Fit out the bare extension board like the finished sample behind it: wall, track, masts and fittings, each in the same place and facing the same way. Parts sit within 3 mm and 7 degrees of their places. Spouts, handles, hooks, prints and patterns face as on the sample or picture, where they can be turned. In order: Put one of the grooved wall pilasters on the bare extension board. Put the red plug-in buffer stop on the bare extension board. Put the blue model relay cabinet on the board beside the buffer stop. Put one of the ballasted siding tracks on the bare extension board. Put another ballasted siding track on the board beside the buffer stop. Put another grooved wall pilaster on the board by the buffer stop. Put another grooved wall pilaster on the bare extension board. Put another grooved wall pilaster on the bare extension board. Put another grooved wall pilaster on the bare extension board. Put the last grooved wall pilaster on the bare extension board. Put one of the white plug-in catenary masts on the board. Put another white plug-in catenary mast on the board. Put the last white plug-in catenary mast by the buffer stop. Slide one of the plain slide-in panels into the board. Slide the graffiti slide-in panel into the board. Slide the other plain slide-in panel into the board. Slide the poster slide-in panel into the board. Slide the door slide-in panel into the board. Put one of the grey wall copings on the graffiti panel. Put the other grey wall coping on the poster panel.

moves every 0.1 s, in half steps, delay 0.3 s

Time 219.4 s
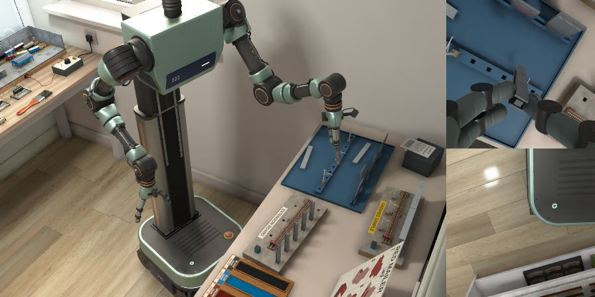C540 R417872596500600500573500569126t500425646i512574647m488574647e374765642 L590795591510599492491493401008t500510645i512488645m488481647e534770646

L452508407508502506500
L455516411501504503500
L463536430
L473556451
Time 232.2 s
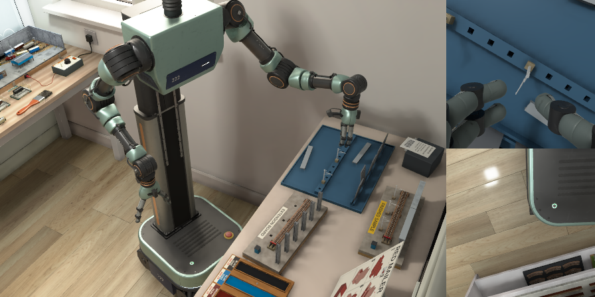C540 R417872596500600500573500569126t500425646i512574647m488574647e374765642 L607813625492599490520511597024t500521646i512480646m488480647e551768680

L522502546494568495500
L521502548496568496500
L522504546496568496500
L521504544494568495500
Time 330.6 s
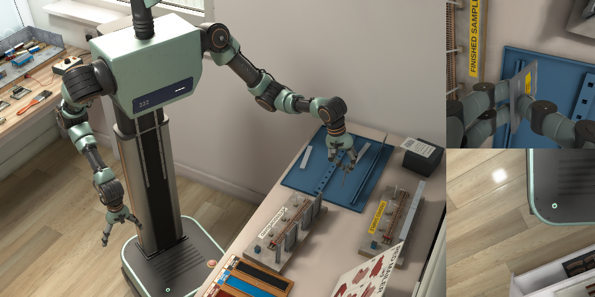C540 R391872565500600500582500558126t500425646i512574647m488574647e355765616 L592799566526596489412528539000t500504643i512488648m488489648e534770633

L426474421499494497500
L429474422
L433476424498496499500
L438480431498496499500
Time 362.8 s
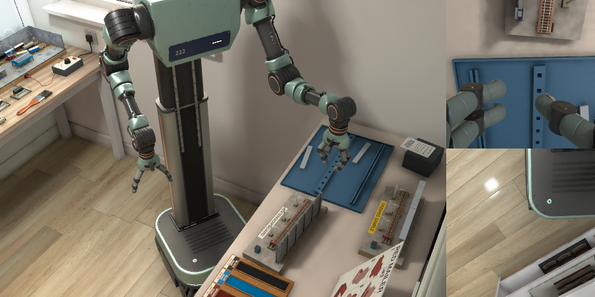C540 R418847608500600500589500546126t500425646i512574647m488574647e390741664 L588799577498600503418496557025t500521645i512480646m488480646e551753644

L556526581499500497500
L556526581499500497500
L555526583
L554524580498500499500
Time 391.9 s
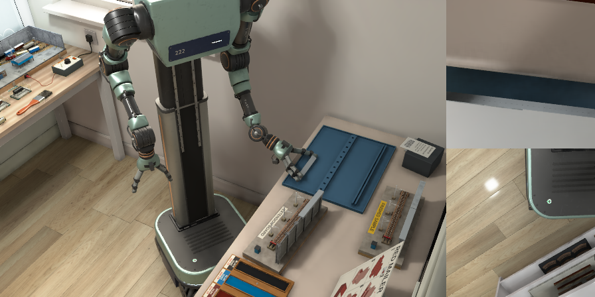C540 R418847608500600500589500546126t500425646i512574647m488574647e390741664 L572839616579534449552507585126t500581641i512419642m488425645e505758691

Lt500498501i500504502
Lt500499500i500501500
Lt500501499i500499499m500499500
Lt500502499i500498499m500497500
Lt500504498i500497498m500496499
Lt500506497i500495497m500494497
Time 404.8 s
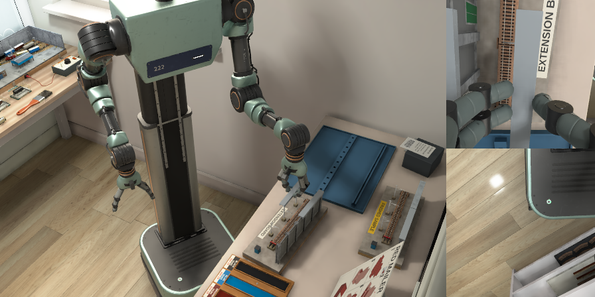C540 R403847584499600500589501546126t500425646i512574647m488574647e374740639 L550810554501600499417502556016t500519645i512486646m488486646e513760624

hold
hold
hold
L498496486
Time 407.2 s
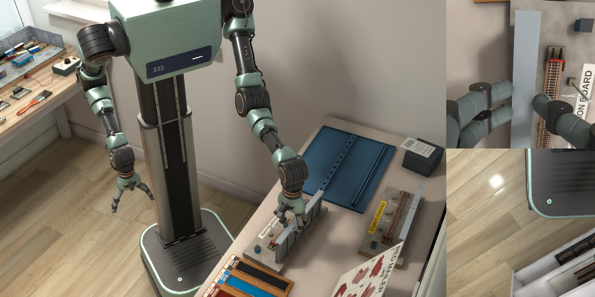C540 R402848582500600500589500546126t500425646i512574647m488574647e374740638 L543811514501600499420501560016t500519645i512486647m488486646e517740589

L502504501503500504500
L501502503501500503500
hold
hold
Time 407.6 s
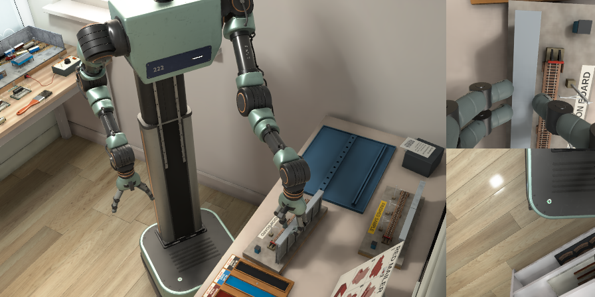C540 R402848582500600500589500546126t500425646i512574647m488574647e374740638 L543811513498600500420499560016t500519645i512486647m488486646e518739588

hold
hold
L499500502
L499502502i500504498
L499504502
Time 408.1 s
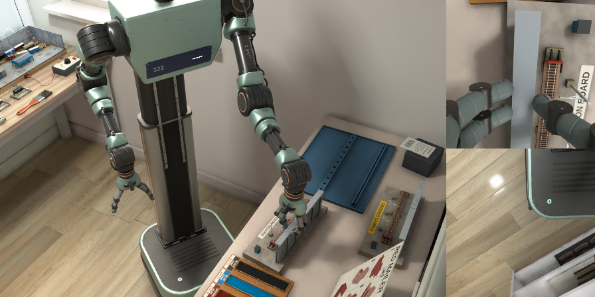C540 R402848582500600500589500546126t500425646i512574647m488574647e374740638 L543812514498600500420498560016t500519645i512486647m488486646e519738587

L499504502
L499504502
L499504502
L499504502
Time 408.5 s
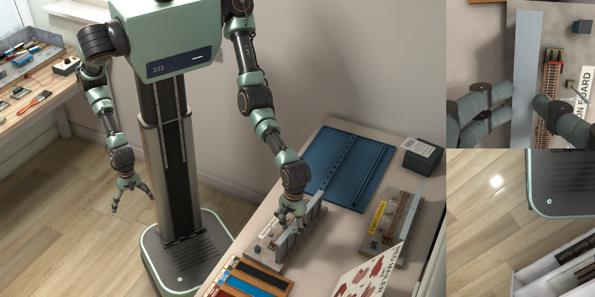C540 R402848582500600500589500546126t500425646i512574647m488574647e374740638 L543813514498600500420498560015t500519645i512486647m488486646e519738587

hold
hold
Lt500497499i500502499m500502499
Lt500499500i500501500m500501500
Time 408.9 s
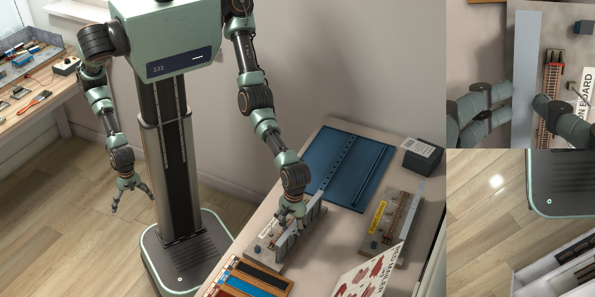C540 R402848582500600500589500546126t500425646i512574647m488574647e374740638 L543814513498600500420498560017t500520646i512486647m488486646e519738587

Lt500501500i500499500m500499500
Lt500502500i500498500m500498500
Lt500503500i500496500m500496500
Lt500503500i500497500
Lt500501500i500496500m500496500
Li500497500
L501496503t500499500m500498500
L501490503
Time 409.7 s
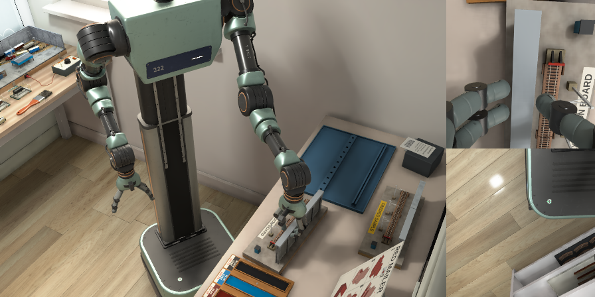C540 R402848582500600500589500546126t500425646i512574647m488574647e374740638 L543814513498600500420498560023t500523646i512482647m488482646e519738587

L499482502m500499500
L499472502
L499462502
L499464502
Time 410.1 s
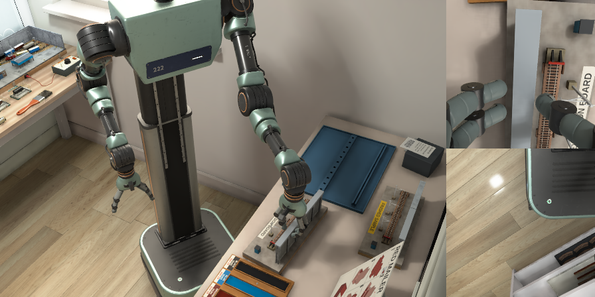C540 R402848582500600500589500546126t500425646i512574647m488574647e374740638 L543813514498600500420498560025t500522646i512480647m488480646e519738587

L499472502
L498486504
L499494502
hold
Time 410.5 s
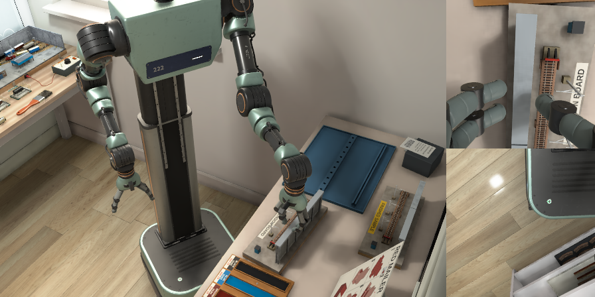C540 R402848582500600500589500546126t500425646i512574647m488574647e374740638 L543806514498600500420498560025t500522646i512480647m488480646e518739588

hold
L499484502t500508500i500491500m500492500
L499466502t500517500i500483500m500483500
L499442502t500521500i500479500m500479500
L499426502i500484500
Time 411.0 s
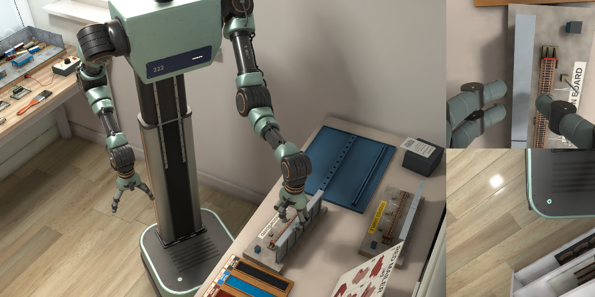C540 R402848582500600500589500546126t500425646i512574647m488574647e374740638 L543805514498600500420498560025t500522646i512480647m488479646e518740588

L499416502
L501418503
L501436503
L501458503
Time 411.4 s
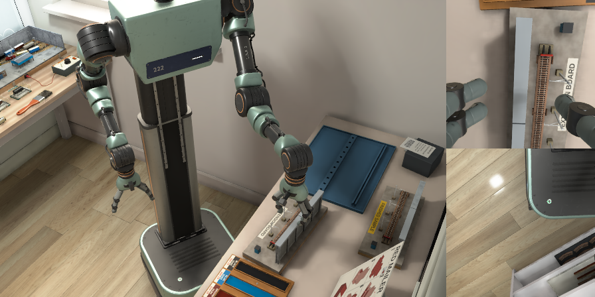C540 R402848582500600500589500546126t500425646i512574647m488574647e374740638 L543794513498600500420498560063t500541646i512461647m488461647e517740588

L499478502
hold
hold
hold
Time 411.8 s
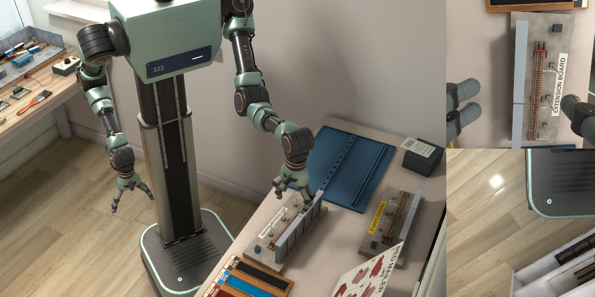C540 R402848582500600500589500546126t500425646i512574647m488574647e374740638 L543781514498600500420498560069t500544646i512457647m488458646e516738586

hold
hold
hold
hold
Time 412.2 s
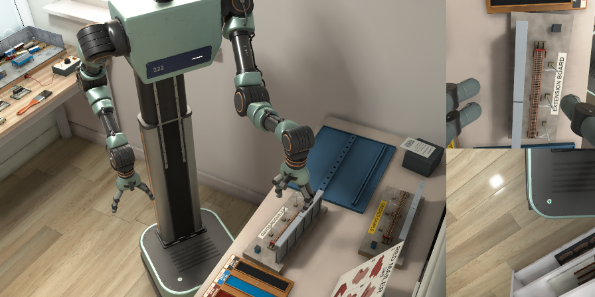C540 R402848582500600500589500546126t500425646i512574647m488574647e374740638 L543780514498600500420498560069t500544646i512457647m488458646e516738586

hold
hold
hold
hold
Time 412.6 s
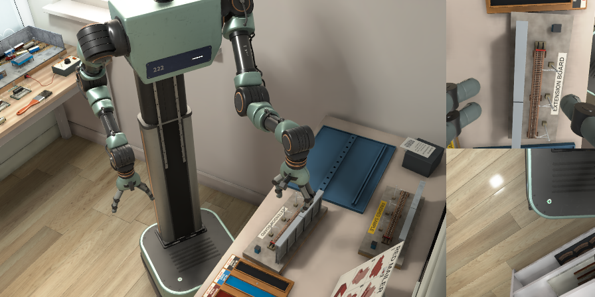C540 R402848582500600500589500546126t500425646i512574647m488574647e374740638 L543780513498600500420498560069t500544646i512457647m488458646e516738586

done
